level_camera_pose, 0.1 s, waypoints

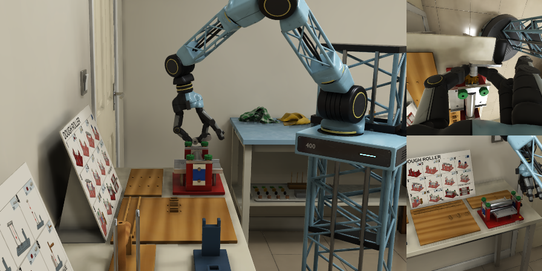R -24 415 1862, 21 98 3, 98 -21 6, 15, tips 0 -21 175, 30 102 174, 0 17 177, -30 95 176. Base. Camera 1404, 0 21 98, 100 -2 0
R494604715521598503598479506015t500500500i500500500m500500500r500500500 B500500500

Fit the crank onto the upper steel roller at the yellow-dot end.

R494610715520598503598480508000t500517493i500507495m500473487r500501500
